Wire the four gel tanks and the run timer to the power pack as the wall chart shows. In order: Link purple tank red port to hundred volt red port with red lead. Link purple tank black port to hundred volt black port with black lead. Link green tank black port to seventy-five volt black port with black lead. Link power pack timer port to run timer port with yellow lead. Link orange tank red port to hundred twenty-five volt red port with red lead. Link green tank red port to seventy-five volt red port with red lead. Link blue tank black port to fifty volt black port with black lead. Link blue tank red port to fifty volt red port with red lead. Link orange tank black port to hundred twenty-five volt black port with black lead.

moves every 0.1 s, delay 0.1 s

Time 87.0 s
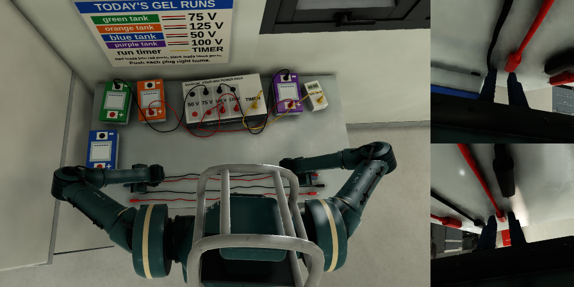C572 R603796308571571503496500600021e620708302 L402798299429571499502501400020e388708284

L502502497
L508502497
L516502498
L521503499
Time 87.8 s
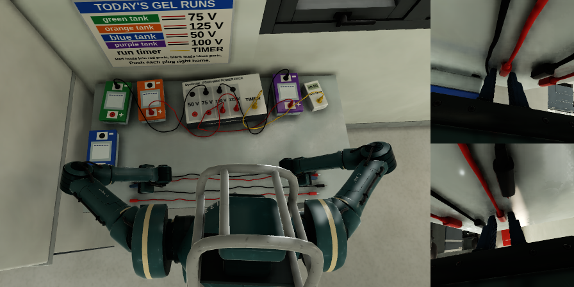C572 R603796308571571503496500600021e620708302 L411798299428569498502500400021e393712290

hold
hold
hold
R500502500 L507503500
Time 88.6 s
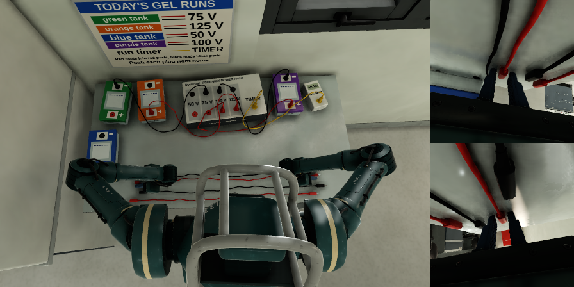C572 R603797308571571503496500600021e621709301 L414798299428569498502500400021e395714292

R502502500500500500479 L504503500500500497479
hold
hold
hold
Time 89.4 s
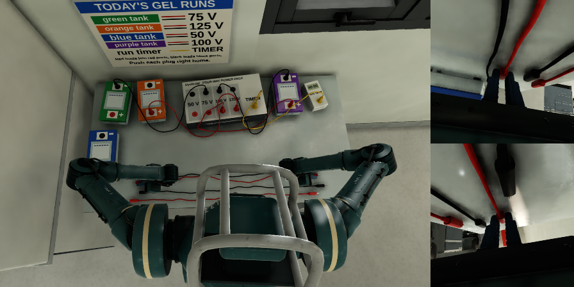C572 R602793308570571503497499600012e622706300 L416796299430571498503501400012e394712290

R475458502505506511500 L505471501509491491500
R474460505506507512500 L505471502510490490500
R472464507507508513500 L504472503511489490500
R470468510507508513500 L501473506511489490500
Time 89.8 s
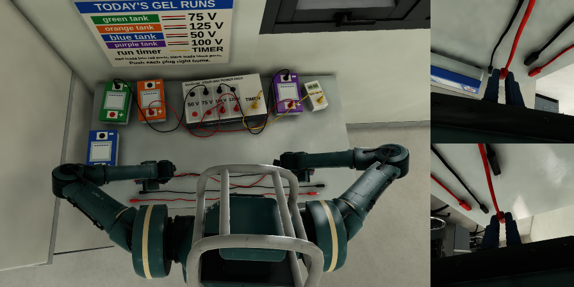C572 R591777309558582504506491599012e627698297 L418784299441581499517512402012e386704281

R467471512507508513500 L499475509511489489500
R466473514507508513500e497486506 L497477513511489489500
R465475516506507514500 L494479516512489489500
R464478517506507514500 L491482519512489489500
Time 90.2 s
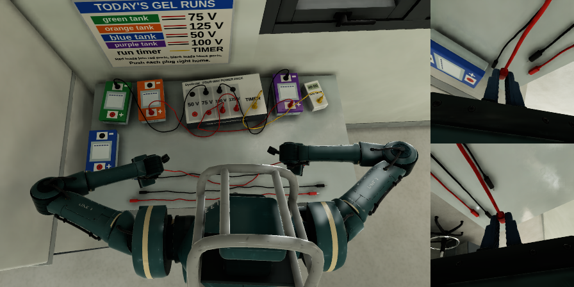C572 R575763315539592508521483596012e626693299 L418772305456589506538525411012e379697269

R463480518507508514500 L489486521511489489500
R462481519507508513500 L488490523511489489500
R462482520507507514500 L487493524511489489500
R462483520507507514500 L486494524512489489500
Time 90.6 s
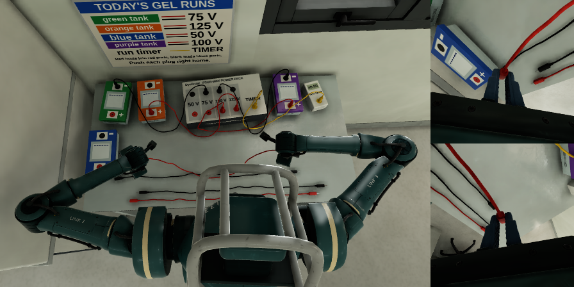C572 R562755322524596513533480592012e621691304 L414768313467594513554530421012e376695258

R463484520507508514500 L486495524512489489500
R462485520507507513500e487495512 L486496523512490489500
R462486521507507513500e486495512 L486497523511490490500
R461487521507507514500 L485498524511489490500
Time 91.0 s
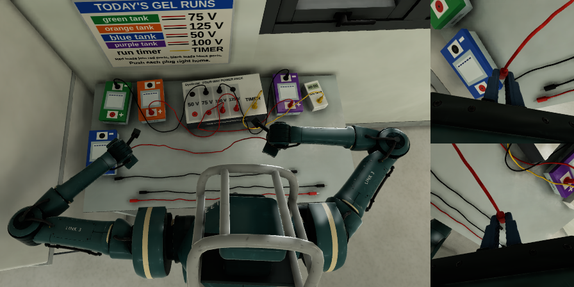C572 R544748331505597522549479585012e616689309 L407766324481595526572531438012e375694251

R461488522507508514500 L486499524512489489500
R462489522508508514500 L485499524512489489500
R461490522508507514500 L485500523512489489500
R461491522507507514500 L486500523511489489500
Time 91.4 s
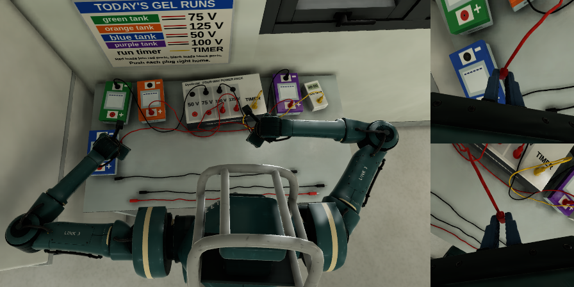C572 R529744339490595531560481577012e609690314 L402766333489592537584528454012e375693248

R461494523507507514500 L486501524511489489500
R461497523507507514500 L485501524512489489500
R462503523507507514500e479511510 L485502524512489489500e500500500
R463509524507508514500 L485502523512489489500e500500504
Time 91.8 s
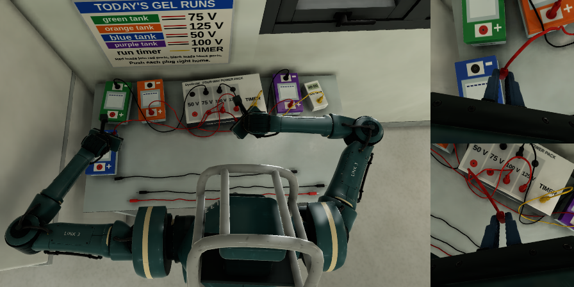C572 R511742350474587543572488568012e600694318 L395766344498585552595518475012e375694248

R467518523507508513500 L486502524511489489500
R473528520508507513500 L486503524511489489500
R480537517507507513500 L487507523511490491500
R486545515506506511500 L488511523509492492500
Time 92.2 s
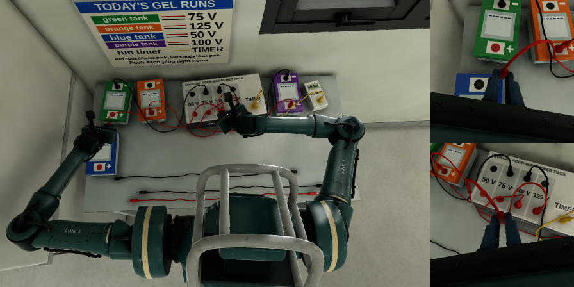C572 R499752359464576554581496559012e593706319 L389768355501576565600505492012e376694252

R490542511504504507500 L491513519506494494500
R494532507 L495512512
R498519504501500501500 L498509504501499500500
hold
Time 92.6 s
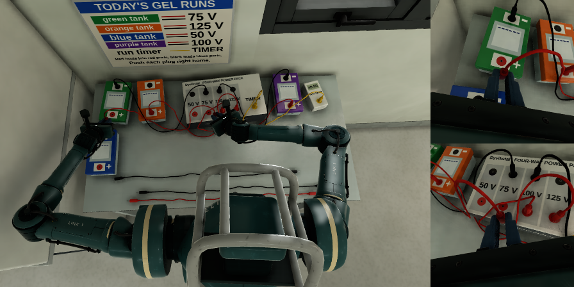C572 R496765363461571558583500556012e591716318 L387773360502572569600500498012e376696257

hold
hold
L500500500
R497502503 L500501506501500500500
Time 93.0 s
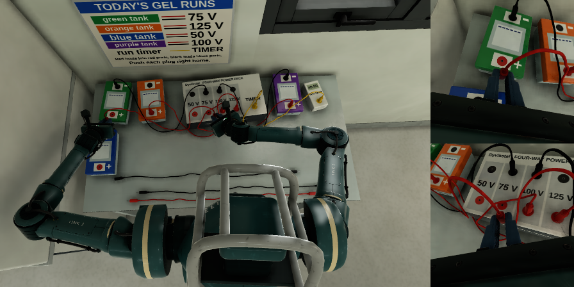C572 R496766363461571559583500556012e591717317 L387773360501572569600500498012e376697257

R492505509501500501500e491500503 L500502515e503500515
R489508514 L500504521501500500500
R488509515 L500503523502500500500
R489507512501500501500 L500505517
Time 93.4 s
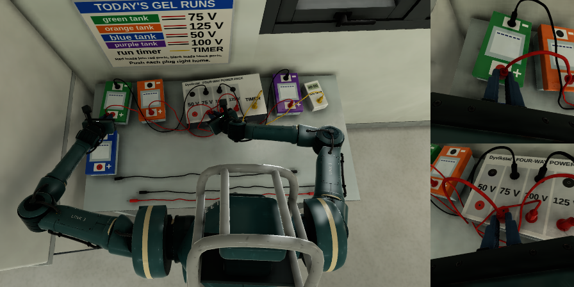C572 R492769368460570559583500556012e586717319 L387775368502571570600500498012e378697264

R492504508 L500505512
R493502509 L500505507
R490500513 L500505503
R493499511 L499506500
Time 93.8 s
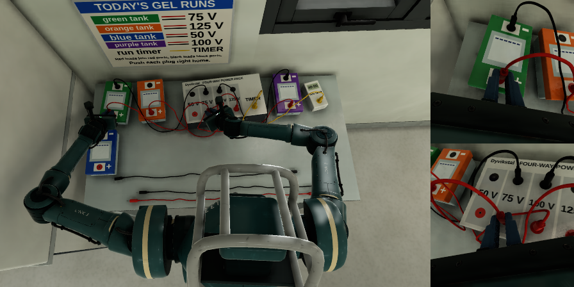C572 R488770372460569560583500556012e582718319 L387777371502571571600500498012e379699268

R502497502 L499506500
R508499496 L500504500
R506502496
R502505498
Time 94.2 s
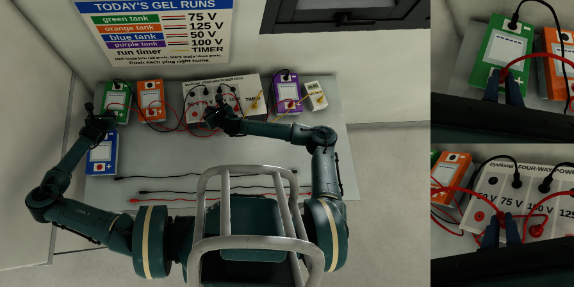C572 R489770372460569560583500556012e583718319 L387778371501571571600500498012e379699269

R501505500
R501505501
R500503500
hold
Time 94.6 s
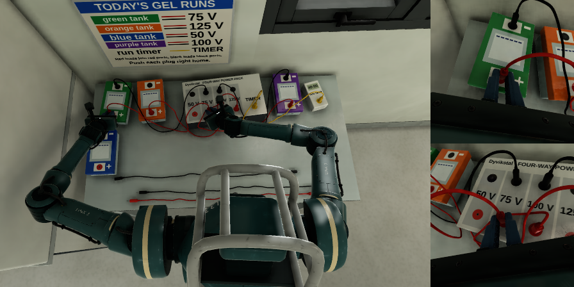C572 R490771372460569560583500556012e583719319 L387778371501571571600500498012e379699269

hold
R500505499 L500505500
R500509500 L500508500
R500512499 L500512500
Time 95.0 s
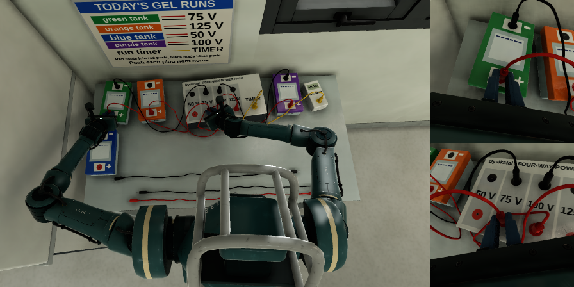C572 R490772372460569560583500556012e583720318 L387779371502570571600500498012e380700269

R500514499 L500513500
R501515499 L500515499
R501517499 L500517499
R500517499 L500517500
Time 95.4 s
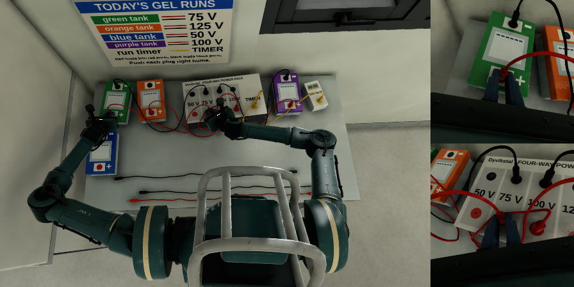C572 R490774372459567561583500556012e583722317 L387781371502569573600500498012e380701269

R501512499e498499501 L500512499
R500506499e499495503 L500506499
R500500500 L500500499
R500498500 L500499499
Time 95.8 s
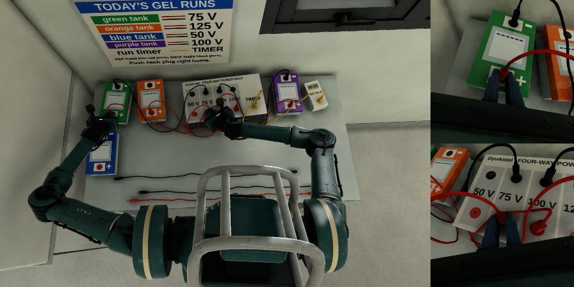C572 R490774372460569560583500556012e583720318 L386781371502570572600500498012e380701269

hold
hold
R500498499500500500510 L500499499500500500510
R500498499500500500509 L500499499500500500509
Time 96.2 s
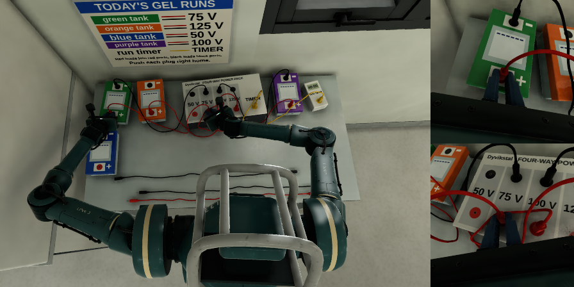C572 R490774372460570560583500556012e583720319 L386781371502570571600500498018e380701269

hold
R501500500
R501500500 L501499500
R503493496500500499500 L500492496499501501500
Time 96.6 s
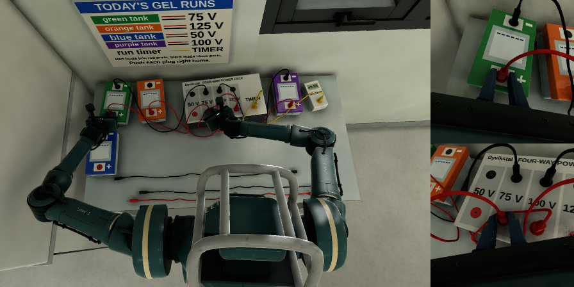C572 R490773372460570560583500556021e583720319 L387780371502571571600500498021e380700269

R506483491499499498500 L499483489498502502500e495488488
R510473485497497494500 L499474482495505505500
R514467481495494489500 L500468478491508509500
R515467479493492486500 L501468476488511511500
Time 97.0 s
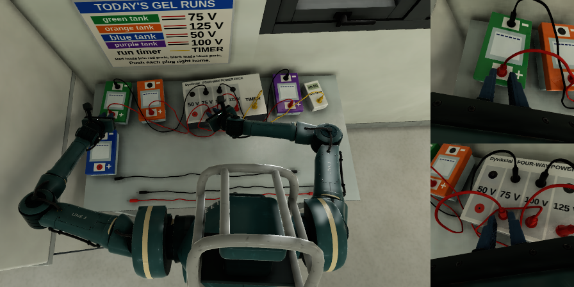C572 R494764366464575555580495559021e587712320 L386770364501575566599507491021e377695262

R515469479492492485500 L501470476487512511500
R517472480492492485500 L501471476487512511500
R519474479492492485500 L501471476488511511500
R522476478492492485500 L501471476488511511500
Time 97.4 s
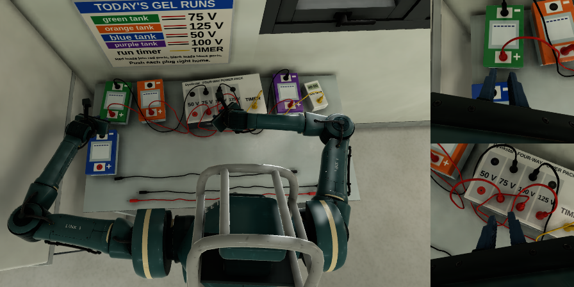C572 R501752357475587543571486569021e589698322 L386758354497585552594520472021e376692254

R524479476493492485500 L501472474487511511500
R528485476493492485500e509477498 L502474473487511511500e500499495
R531491475492492486500e510481496 L503476472487512512500e499499492
R533497476492493485500 L504478469488512512500
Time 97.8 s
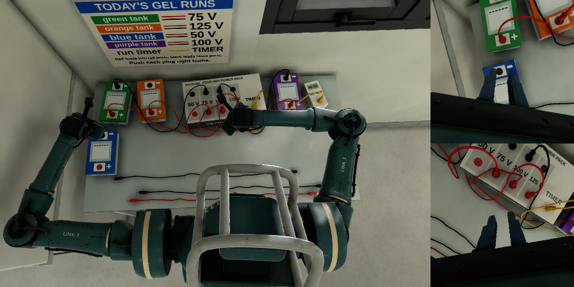C572 R512745347490594532559480578021e593689321 L387747343490592537584528453021e375692250

R535503477492493485500 L506480467488511512500
R535508478492492485500 L508485466487511511500
R535511478492492485500 L509489465487511511500
R534513479492492485500 L510494464488511512500
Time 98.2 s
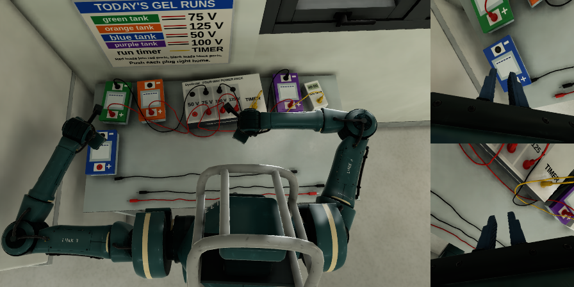C572 R527747338507597521545478586021e598687319 L390740329479595524569532435021e375692245

R534514480493492486500 L511499464488511512500
R534515481493492486500 L512505465487511512500
R533516482492493485500 L511510467487511512500
R532517483492493485500 L510518470487511512500
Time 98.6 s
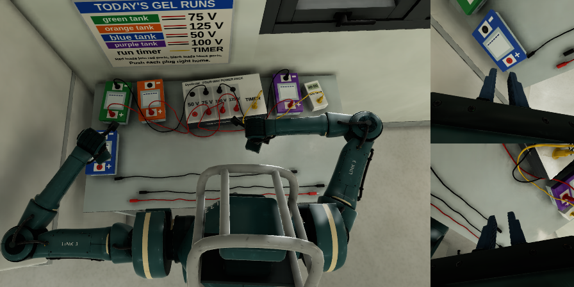C572 R543754329528595512529480594021e601688318 L395742313464592511550529418021e375692243

R532518483493492485500 L509524474488511511500
R533518483493492486500 L507529479488511511500
R532518483493492486500 L504531485488511512500
R532519484493492486500e500505500 L502534490487511512500
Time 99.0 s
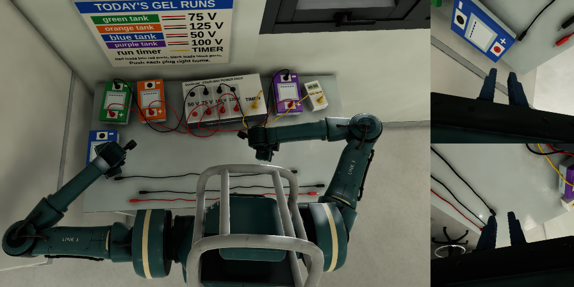C572 R555761323544590507516484597021e603691317 L398753305451587504533522408021e375693247

R531520485492492485500 L501535493488511511500e502503532
R530519485492493485500 L499535496488511511500e504503535
R530520485493493486500 L498535498488511511500
R531524485494493487500 L499538499489510511500
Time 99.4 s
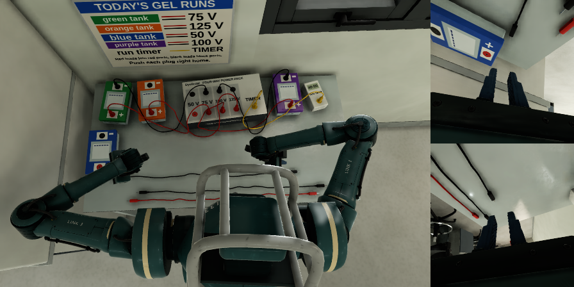C572 R568770317561579504503493600021e602694317 L397767303437578498515509402021e377694262

R531527485494493488500 L499540499490509510500
R522526489495495491500 L500535499493507506500
R512521494 L500526500497504502500
R504513498 L500514500
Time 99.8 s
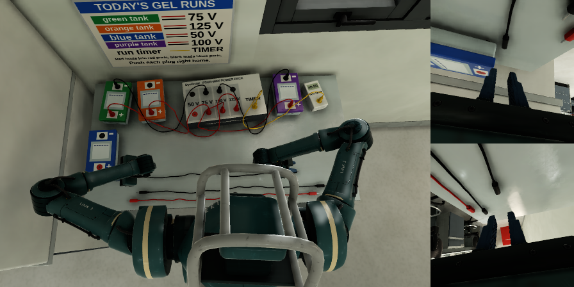C572 R577780312571571503495500600021e601701317 L397782302430571497505500400021e381700274

L500505500500500500500
hold
hold
R505510500 L498509502500497500500
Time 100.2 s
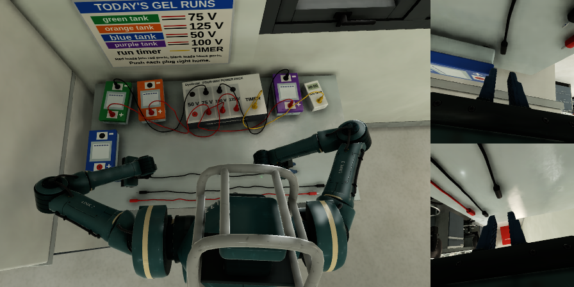C572 R577781312571571503495500600021e601702317 L397783302429571497505500400021e382701274

R510521499 L497520504500494500500
R510529499 L495529503500494500500
R505531500 L493531501500495500500
R502525500500500500500 L493525500
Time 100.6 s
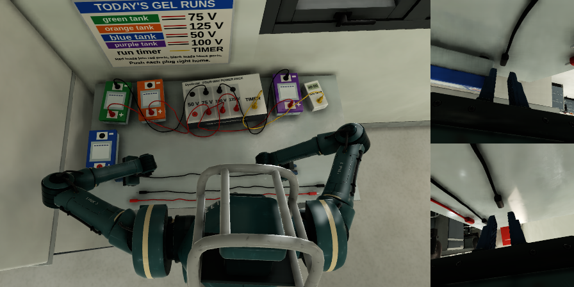C572 R581792312571571503496500600021e601708316 L395794303430570491512500401021e385705279

R500516500 L495516500
R500508500 L496509499
L496505498500499499500
hold
